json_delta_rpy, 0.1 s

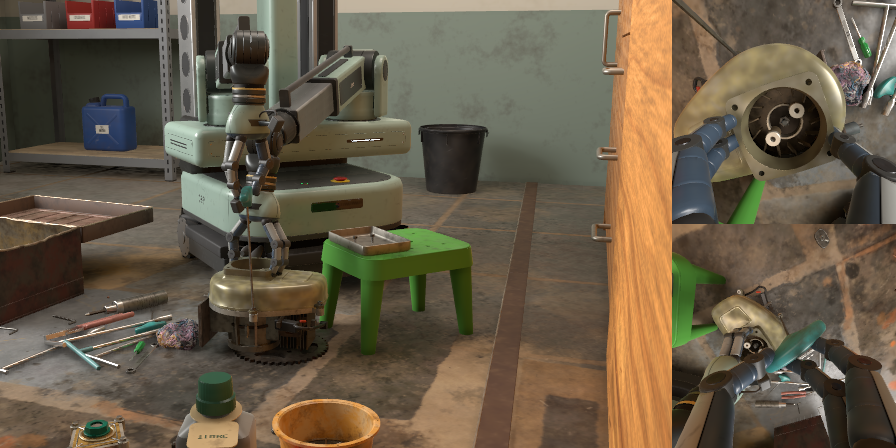R 623 -361 340, 4 -5 -100, 39 -92 6, 23, tips 0 -19 147, 12 36 150, -12 8 147. L 528 -313 166, 11 -15 -98, -88 -47 -3, 88, tips 0 53 145, 12 -54 146, -12 -51 145. Camera 1989 -900 585, -87 45 -21, 46 89 0

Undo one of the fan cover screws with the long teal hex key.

{"right": {"position": {"x": -0.5, "y": -0.4, "z": 0.0}, "rotation": {"roll": 0.1, "pitch": 0.0, "yaw": 0.3}, "grip": 0.07}, "left": {"rotation": {"roll": 0.0, "pitch": 0.0, "yaw": 0.5}, "grip": 0.58}}
